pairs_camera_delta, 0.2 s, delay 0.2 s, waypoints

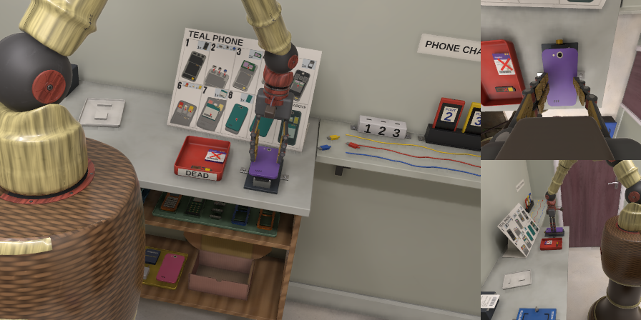R 72 -18 1472, -9 84 53, 98 17 -9, 56. Base. Camera 831, 9 -84 -53

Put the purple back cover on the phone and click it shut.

position x=+4 y=-54 z=-37 rotation rx=+0.2 ry=+0.2 rz=-0.3 grip=+32 | base forward=+0 left=+0 turn_left=+0.0
